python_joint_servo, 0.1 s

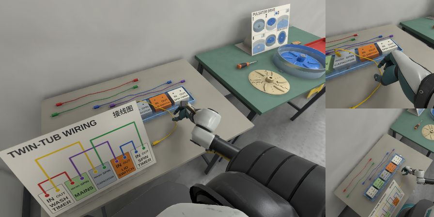R joints -27 40 120 6 -44 93, 397 -355 73, 44 43 -79, 68 -74 -2, 12, tips 15 28 124, 15 66 126, 6 44 74, -10 40 66, -21 39 59. Torso joints 428. Base. Camera 54 -49 677, 53 -36 -77, -56 -83 0
arm.servo_j([-0.469, 0.706, 2.093, 0.098, -0.771, 1.625])
arm.gripper.move(0.012)
arm.move_thumb(0.015, 0.028, 0.124)
arm.move_index(0.015, 0.066, 0.126)
arm.move_middle(0.006, 0.044, 0.074)
arm.move_ring(-0.010, 0.040, 0.066)
arm.move_little(-0.021, 0.039, 0.059)
torso.move(0.428)
base.move(0.000, 0.000, 0.000)

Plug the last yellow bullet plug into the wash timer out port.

arm.servo_j([-0.475, 0.622, 2.127, 0.234, -0.705, 1.397])
arm.move_index(0.016, 0.065, 0.126)
arm.move_middle(0.006, 0.043, 0.074)
arm.move_ring(-0.010, 0.041, 0.066)
